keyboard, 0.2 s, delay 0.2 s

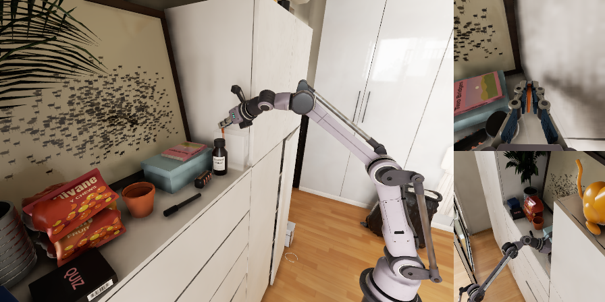R -12 203 781, -54 48 69, 78 -1 62, 9. Camera 375, 0 37 93, 100 0 0

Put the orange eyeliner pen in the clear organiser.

> f2 x9
